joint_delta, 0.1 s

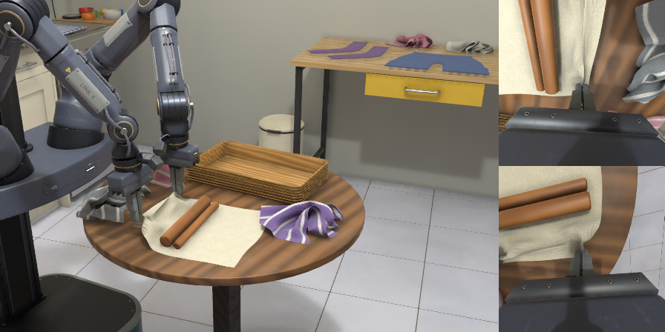R joints -21 44 -7 108 -31 32 43, 447 -93 52, 9 0 -100, 0 -100 0, 2. L joints -8 47 11 102 -41 45 -37, 453 79 53, 0 0 -100, -100 -6 0, 2. Torso joints 439. Camera 1275 -1134 731, -42 82 -39, 89 45 0

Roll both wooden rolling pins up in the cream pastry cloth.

R512499512484509521483499 L504501505489507514489499
